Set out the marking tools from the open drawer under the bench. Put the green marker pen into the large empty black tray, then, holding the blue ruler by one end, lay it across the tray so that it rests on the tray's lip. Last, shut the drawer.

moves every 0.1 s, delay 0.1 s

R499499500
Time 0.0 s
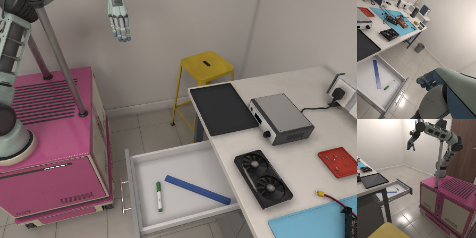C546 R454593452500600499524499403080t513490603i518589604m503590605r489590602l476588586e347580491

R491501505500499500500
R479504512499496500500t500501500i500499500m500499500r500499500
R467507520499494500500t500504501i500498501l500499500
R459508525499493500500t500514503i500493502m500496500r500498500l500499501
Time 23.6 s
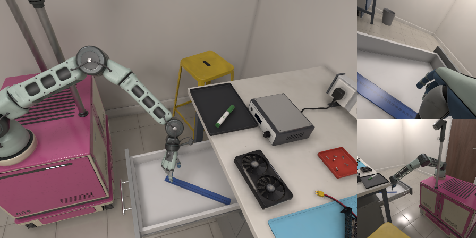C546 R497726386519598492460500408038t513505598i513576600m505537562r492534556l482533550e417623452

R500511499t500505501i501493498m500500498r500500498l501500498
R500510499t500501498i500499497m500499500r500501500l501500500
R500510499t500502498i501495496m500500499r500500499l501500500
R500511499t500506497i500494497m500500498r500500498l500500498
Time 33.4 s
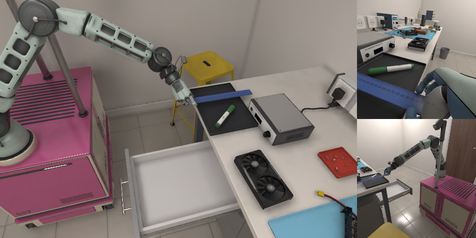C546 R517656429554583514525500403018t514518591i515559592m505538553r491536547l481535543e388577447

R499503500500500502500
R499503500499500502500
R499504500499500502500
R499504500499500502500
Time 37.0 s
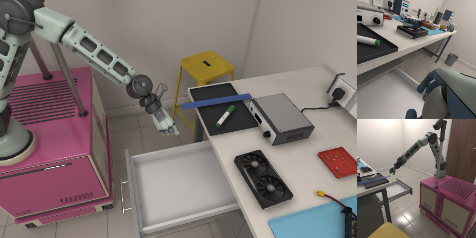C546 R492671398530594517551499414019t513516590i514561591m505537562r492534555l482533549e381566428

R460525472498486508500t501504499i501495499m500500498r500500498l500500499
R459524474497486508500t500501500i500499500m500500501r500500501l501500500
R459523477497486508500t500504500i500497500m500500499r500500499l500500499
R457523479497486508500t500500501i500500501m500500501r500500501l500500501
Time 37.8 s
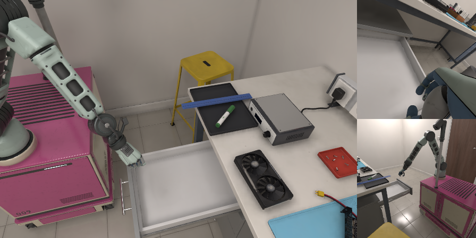C546 R453693377500599517581510443012t514522590i514556592m505536562r492534555l482533550e377561413

R456525481497486508500t501500500i500499500m500500501r500500501l501500500
R456527481497486508500t500502499i500497499m500500499r500500499
R459531482497486508500t500502501i500499501m500500501r500500501l500500501
R463536484497486508500t500501500i500498500e528521500
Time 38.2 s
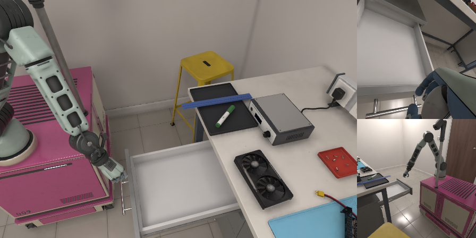C546 R434706369485598511590518461008t514524590i515554591m505536562r492534555l482533550e382565412

R469541487498489506500t501504499i501496499m500500499r500500499l500500499e538530504
R476546490499494504500t500501500i500499500m500500501r500501500l501500500e545540508
R484547493t500504499i500496499m500500499r500500499l500500499e546546508
R491544496t500500501i500499500m500500501r500500501l500500501e541546507
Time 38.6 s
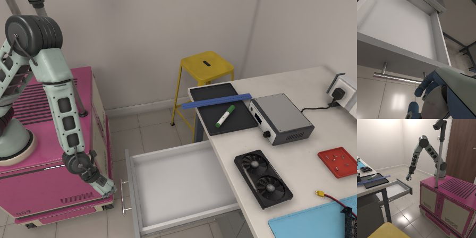C546 R423725365478597507593524470005t515526590i515551591m505536562r492534555l482533549e400582414

R495537498i500501501e533540506
R498530500e525534504
R500518500e514521503
R500506500
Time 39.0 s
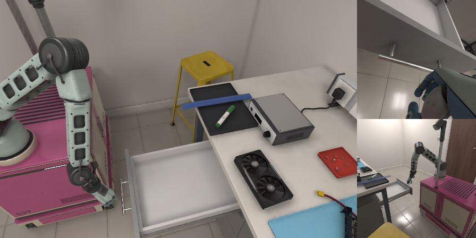C546 R422739364477597507593524470005t515526590i515552592m505536562r492534556l482533550e411596416

R500500501i500501500
hold
hold
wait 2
R500499500
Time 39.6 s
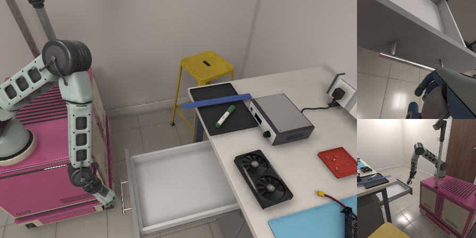C546 R422739364478597507593523470006t515526590i515553592m505536562r492534556l482533550e412596416

hold
R500499500
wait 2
R507499503
R514499506
R516498507
R517498506
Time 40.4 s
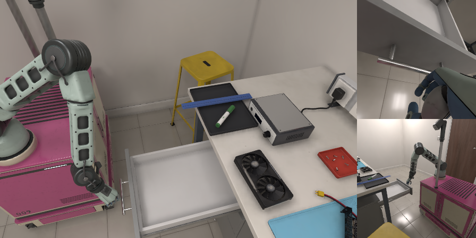C546 R426739365478597507592524470005t515526590i515552592m505536562r492534556l482533550e411596416

R522499507500498498500e501502504
R528500508500497496500e503505507
R536501510500496495500i500502500e504508508
R544501512500495494500i500503500e505510509
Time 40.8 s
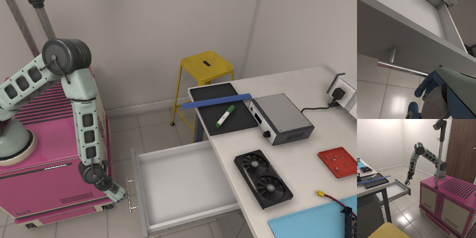C546 R436739368481598506594520472005t515526590i515551591m505536562r492534556l482533550e412597418

R547501513500494493500e506511509
R548501513499494493500i500504501
R549501513499494492500
R548502513499494492500e508515507
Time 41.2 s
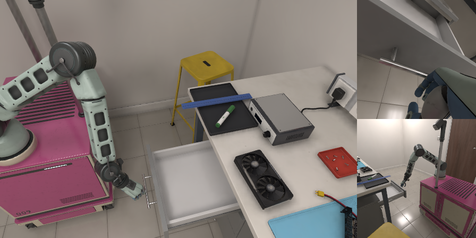C546 R457740372491599504597510479005t515526590i515552591m505536562r492534556l482533550e415602421

R547501513499494493500e508517507
R549501513499493493500i500503500e509518506
R548501513499494493500e509519504
R547502513499494492500e509519503
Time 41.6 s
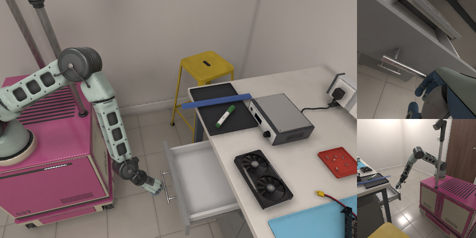C546 R478741377502600503599499488006t515526590i515553591m505536562r492534556l482533550e419609424

R547502512499494492500e509521501
R548502512500494493500e510522500
R547502512500494493500i500502501e509523499
R547502512499494493500e509524499
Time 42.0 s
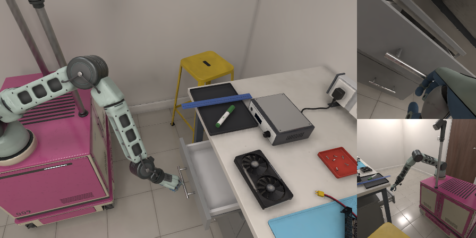C546 R499742381513599503599488496006t515526590i515554591m505536562r492534556l482533550e423619423

R546502512499494493500i500501501e509525498
R546501513499494492500
R543501512499495493500
R538501510499496494500
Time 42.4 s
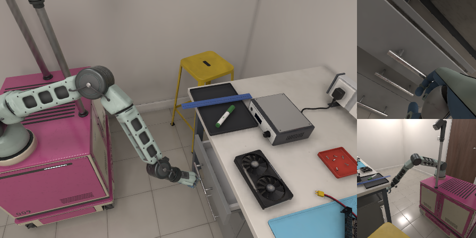C546 R520743386523597503597477505006t515526590i515553592m505536562r492534556l482533550e426629422

R532501508499496495500i500501501e506523495
R526501507500496496500e505521496
R520500505500497497500
R514500504499499498500
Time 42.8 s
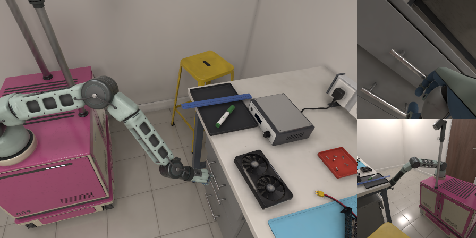C546 R533744388530595504595470510006t515526590i515554593m505536562r492534556l482533550e428637419

R507498501i500499499
R501498500500500499500
Ri500499499
hold
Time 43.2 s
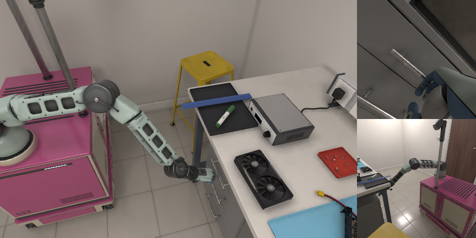C546 R536743389531595504594469511006t515526590i515553592m505536562r492534556l482533550e429639419

R498499500t500497500i500503500
R488499497
R477497494t499495500i499504500
R468495492t499493501i499506500
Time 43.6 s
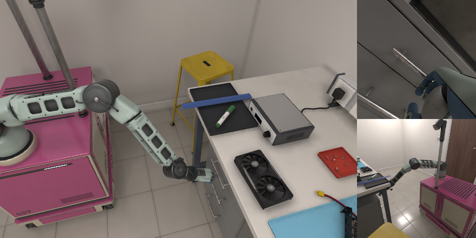C546 R533744388531595504594469511009t515524590i515556592m505536562r492534556l482533550e428636420

R461492491t499496500i499503500e494478508
R458488489t499492500i499508500e493475508
R458483489t500497500i500503500e491472505
R460480490t499490501i499510501e490471503
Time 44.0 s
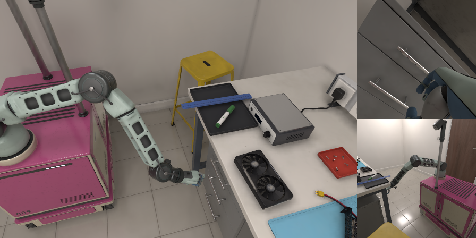C546 R516740384532595504594468511020t513517591i514562592m505536562r492534556l482533550e425625423

R464479491t500497500i500503500e490472501
R468480491t499491504i499509504e490475500
R473483492t500497500i500502499e492480499
R478487494t499492505i499507505e493484499
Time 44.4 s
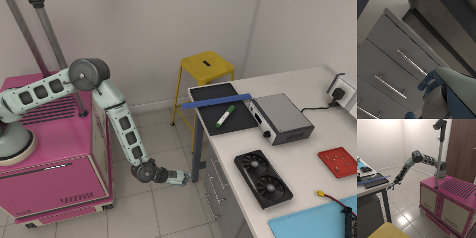C546 R501732380532595504594468511031t513509593i513570594m505536562r492534556l482533550e421614424

R483490496i500505504e495488499
R491494498t500496504
R497497500
hold
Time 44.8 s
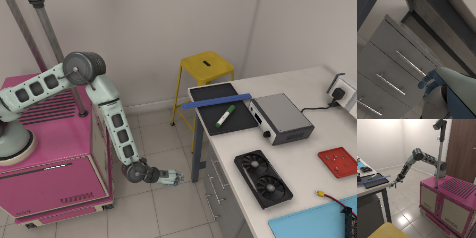C546 R495729379532595504594468511040t513503597i513576598m505536562r492534556l482533550e419611423

hold
hold
hold
hold
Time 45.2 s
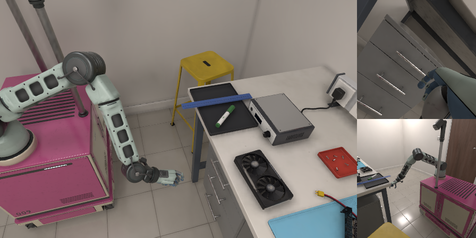C546 R495729379531595504594468511040t513503597i513576598m505536562r492534556l482533550e419611423

hold
hold
hold
hold
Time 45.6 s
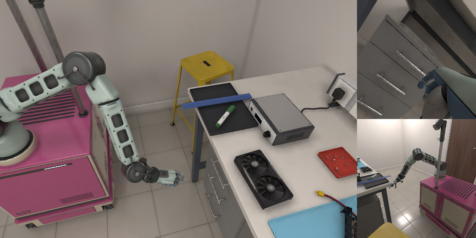C546 R495729379531595504594468511040t513503597i513576598m505536562r492534556l482533550e419611423

done
